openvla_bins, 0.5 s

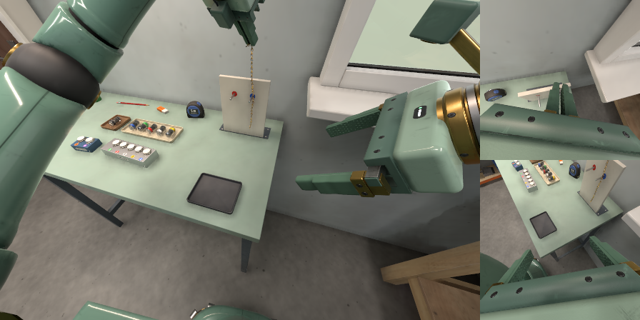R 125 -10 241, -49 14 86, 59 -67 45, 110. L 25 -291 381, 43 11 90, 77 48 -42, 5. Camera 1237, 0 -68 -74

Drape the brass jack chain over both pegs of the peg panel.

128 128 128 128 128 128 255 68 138 163 127 128 128 0
